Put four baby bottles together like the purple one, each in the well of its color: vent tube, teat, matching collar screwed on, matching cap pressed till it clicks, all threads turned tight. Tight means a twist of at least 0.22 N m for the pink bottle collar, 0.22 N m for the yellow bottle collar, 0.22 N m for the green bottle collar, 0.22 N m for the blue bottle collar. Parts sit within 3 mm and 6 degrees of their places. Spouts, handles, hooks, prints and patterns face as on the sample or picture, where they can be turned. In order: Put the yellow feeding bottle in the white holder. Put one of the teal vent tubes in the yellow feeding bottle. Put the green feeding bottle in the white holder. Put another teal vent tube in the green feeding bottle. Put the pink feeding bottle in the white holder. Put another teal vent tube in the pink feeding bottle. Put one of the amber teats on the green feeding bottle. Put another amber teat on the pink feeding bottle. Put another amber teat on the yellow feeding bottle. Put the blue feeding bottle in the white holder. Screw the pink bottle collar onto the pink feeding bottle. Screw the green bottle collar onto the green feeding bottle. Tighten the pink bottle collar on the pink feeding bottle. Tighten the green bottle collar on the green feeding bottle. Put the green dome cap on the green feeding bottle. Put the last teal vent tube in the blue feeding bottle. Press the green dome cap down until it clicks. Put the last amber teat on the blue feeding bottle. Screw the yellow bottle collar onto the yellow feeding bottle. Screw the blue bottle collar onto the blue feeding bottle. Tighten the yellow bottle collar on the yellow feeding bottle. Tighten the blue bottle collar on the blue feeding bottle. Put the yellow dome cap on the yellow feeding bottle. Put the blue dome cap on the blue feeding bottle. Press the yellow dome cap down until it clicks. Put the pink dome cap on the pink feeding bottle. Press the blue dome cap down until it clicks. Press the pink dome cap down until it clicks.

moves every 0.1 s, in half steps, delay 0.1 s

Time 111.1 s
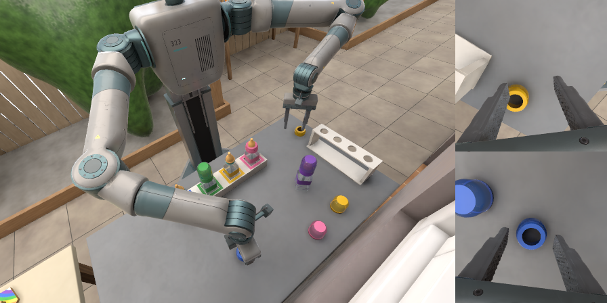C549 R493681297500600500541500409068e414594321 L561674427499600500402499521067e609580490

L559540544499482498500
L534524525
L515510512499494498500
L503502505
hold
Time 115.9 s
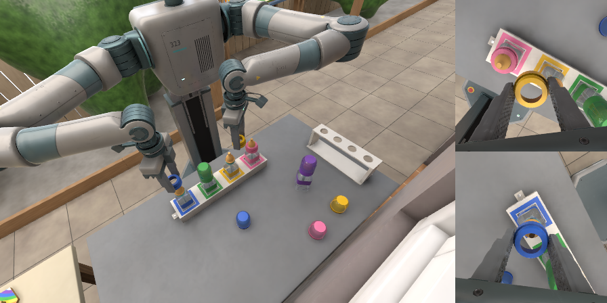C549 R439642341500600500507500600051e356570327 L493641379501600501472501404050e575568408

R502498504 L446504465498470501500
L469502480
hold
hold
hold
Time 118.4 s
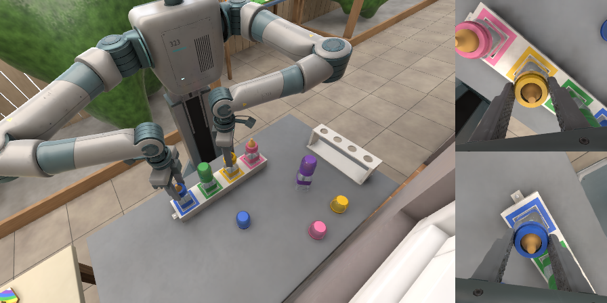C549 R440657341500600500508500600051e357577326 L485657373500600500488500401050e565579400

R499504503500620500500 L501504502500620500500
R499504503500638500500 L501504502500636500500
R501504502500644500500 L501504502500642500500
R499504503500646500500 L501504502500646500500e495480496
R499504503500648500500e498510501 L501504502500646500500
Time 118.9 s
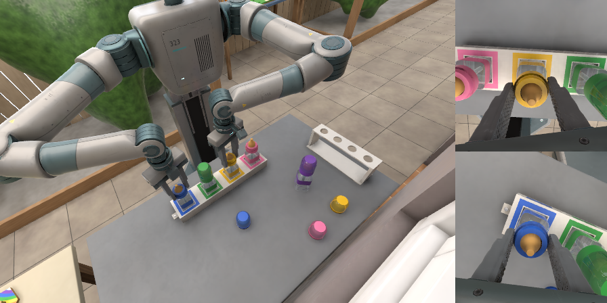C549 R440658341500600500572500569051e357579326 L485658373500600500425500434050e564577400

R499504503500648500500 L501506502500646500500
R499504503500648500500 L502506504500646500500
R499504503500648500500 L502506504500646500500
R499504503502648499500 L502506504499648498500
R499504503500648500500e501512502 L502506504499648498500
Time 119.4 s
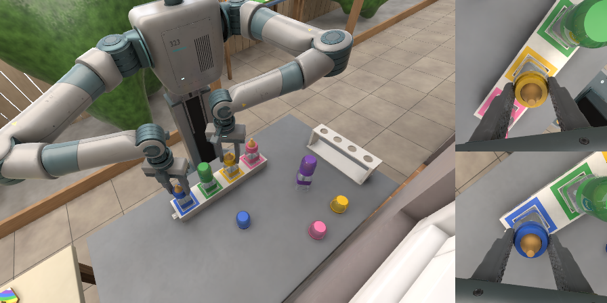C549 R440658341500600500597500477051e357581327 L485658373499600500403500526050e564573399

R499504503500648500500 L502506504499648498500
R499504503500646500500 L502506504500646500500
R499504503500646500500 L504506503499646498500e496484497
R499504503500648500500 L504506503499646498500
R499504503500648500500e499512503 L504506503499646498500
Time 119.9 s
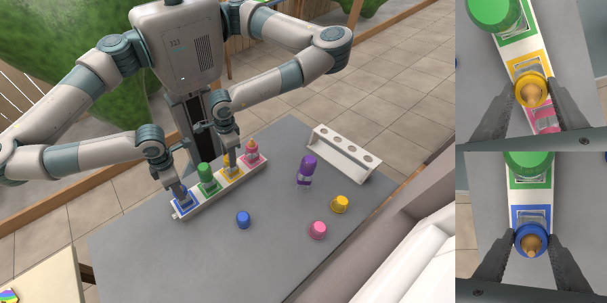C549 R440658341500600500534500406051e357584327 L484659373499600500469500595050e563571399

R499504503500648500500 L504506503499646498500
R499504503500648500500 L504506503499646498500
R499504503500648500500 L504506503498646501500
R499504503500648500500e501512502 L504506503498646501500e499488498
R499504503501646502500 L505506502498646501500
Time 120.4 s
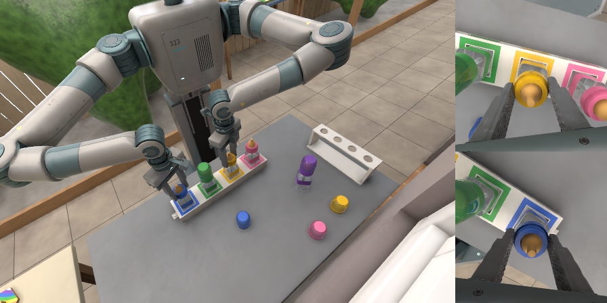C549 R440659341500600500440500420051e356586328 L484659373500600500562500579050e562568398

R499504503501646502500 L504506503498648501500
R499504503501648502500 L504506503498648501500
R499504503500648500500e502516504 L504506503498648501500
R499504503500648500500 L503506501498646501500
R499504503500648500500 L503506501500646500500
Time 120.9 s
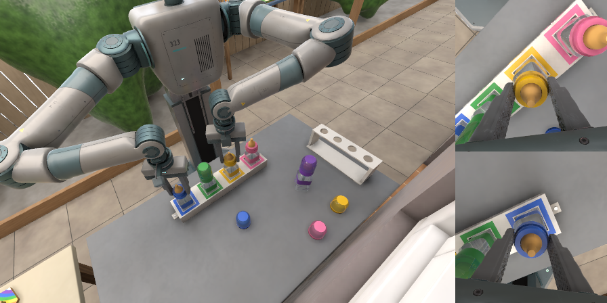C549 R440659341500600500400500507051e356589328 L485659374500600500600500491050e562565398

R499504503501640502500e503512501 L503506501500638500500e496492497
R499504503501604502500 L503506501500602500500
L503506501500560500500
hold
hold
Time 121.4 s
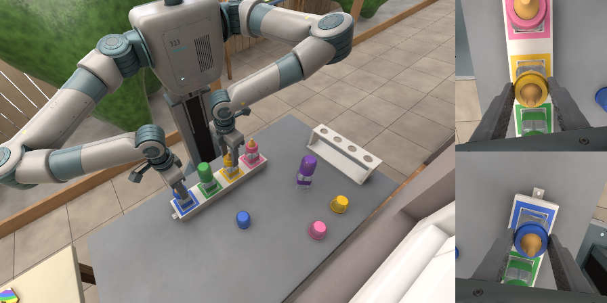C549 R440659341500600500436500577051e356590328 L485659373500600500563500422050e561563398

hold
hold
R501498502500500500500 L501498502
hold
hold
hold
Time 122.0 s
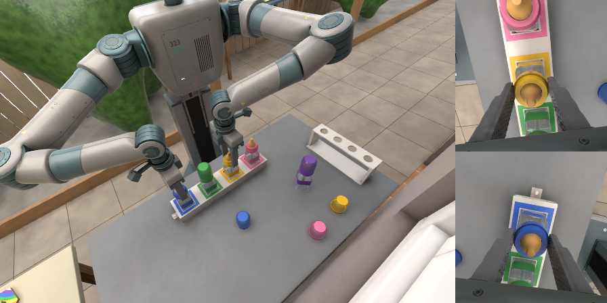C549 R440659341500600500439500579051e356590328 L485659373500600500559500420050e561563398

hold
hold
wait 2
R500498504500500500510 L500498504500500500511
R500500504 L502502504
R500504504500494500500 L502504504500492500500
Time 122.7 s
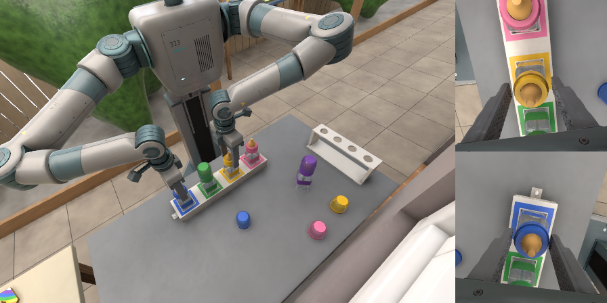C549 R440659341500600500439500579061e356590328 L485659373500600500559500420061e561563398

R499504503500454500500 L502506504500454500500
R499502503500410500500 L499504503498410501500
R501500502500374500500 L499500503498374501500
R501498502500358500500e504486495 L499498503500358500500e503512501
R502498504500350500500 L501498502500350500500
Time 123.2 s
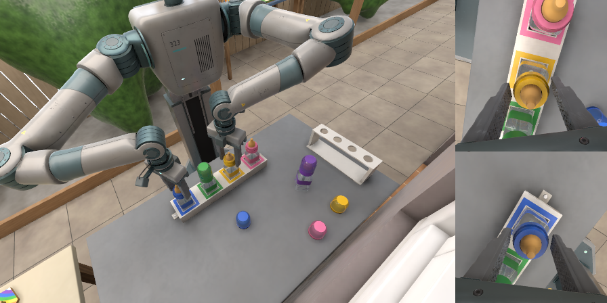C549 R440660341500600500410500543061e356590328 L485660373500600500589500455061e562565398

R501496502500348500500 L499498503500348500500
R499498503500348500500 L499500503500348500500
R499498503499348498500e501486497 L499498503500348500500e504514498
R499498503499348498500 L501498502500348500500
R501498502499348498500 L501498502500348500500
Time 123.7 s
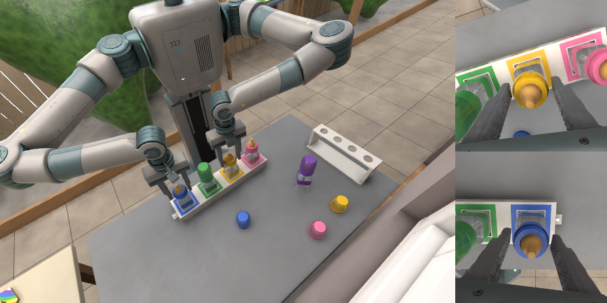C549 R440660341500600500416500445061e356588328 L485660373500600500585500553061e562567398

R502498504500348500500 L501498502500348500500e500514500
R502498504500348500500 L501498502500346500500
R502496504500346500500 L501498502500346500500
R499498503500346500500 L501500502500348500500e503516501
R499498503500346500500e503488496 L501498502500348500500
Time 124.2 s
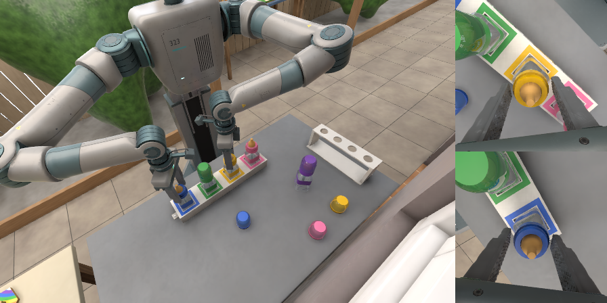C549 R440660341500600500504500400061e357585327 L485660373500600500497500600061e563570399

R501498502500348500500 L499498503500348500500
R501496502500348500500 L499498503500348500500
R502498504500348500500e503486496 L502500504500348500500
R502498504500348500500 L502500504500348500500
R502498504500356500500 L502498504500354500500e501516502
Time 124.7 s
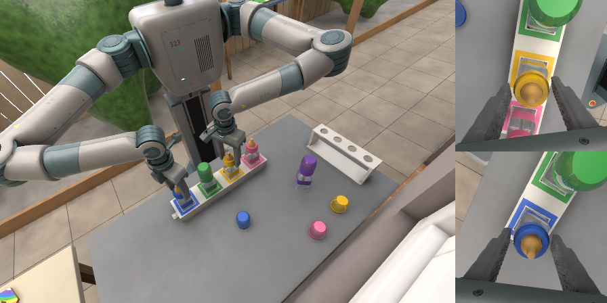C549 R440659341500600500588500453061e357583327 L485660373500600500413500549061e563573399

R499498503500394500500 L502498504500392500500
R499498503500438500486 L499498503500438500485
hold
R501498502500498500500 L499498503500498500500
R501498502500542500500 L502498504500542500500
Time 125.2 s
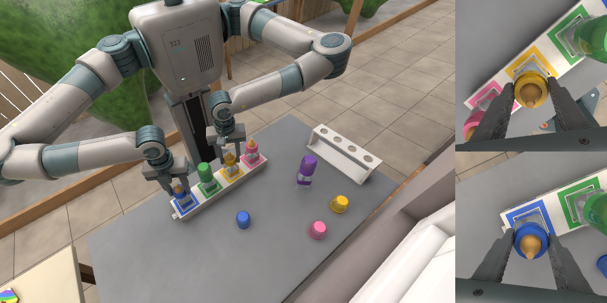C549 R440659341500600500600500508051e357581327 L485660373500600500400500494051e564575399

R501498502500590500495 L502498504500590500495
R499498503500626500500e501508502 L502500504500626500500
R499498503498644501500 L501500502500644500500
R499498503498650501500 L500500504500650500500e499482498
R501498502501652502500 L500500504500652500500
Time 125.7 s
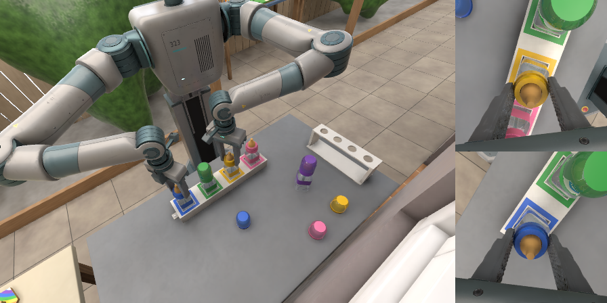C549 R440660341500600500583500445051e356583327 L485660373500600500417500556051e564574399

R502498504501652502500 L500500504500652500500
R502498504501652502500e502510499 L500500504500652500500
R500500504498652501500 L500500504502652499500
R500498504498652501500 L500500504502652499500e496484497
R499498503500652500500 L500500504502654499500
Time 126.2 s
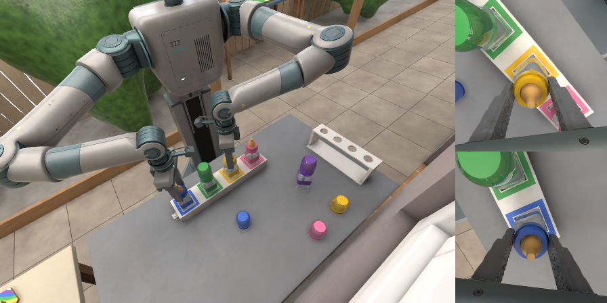C549 R440660341500600500496500400051e357585327 L485660373500600499506501600051e563570399

R499498503500654500500e499510503 L502500504502654499500
R499498503500654500500 L503500505502654499500
R500498504499654503500 L503500505502652499500
R502500504499652503500 L503500505501652497500
R502500504499652503500e504514500 L502500504499652498500e492484497
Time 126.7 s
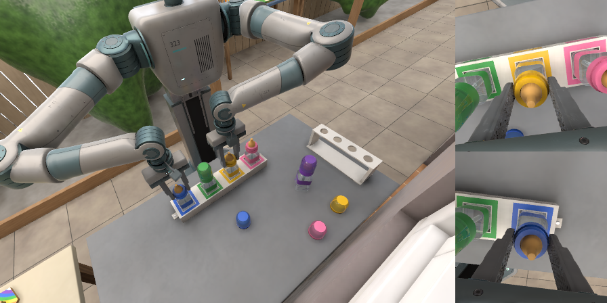C549 R440660341500600500412501453051e356587328 L485660373499600500589501545051e563567398

R501500502500652500500 L504500503499652498500
R499498503500652500500 L504500503499652498500
R499498503500652500500e499510503 L504500503499652498500
R499498503501646502500 L504500503499646498500
R499498503501608502500 L504500503499608498500
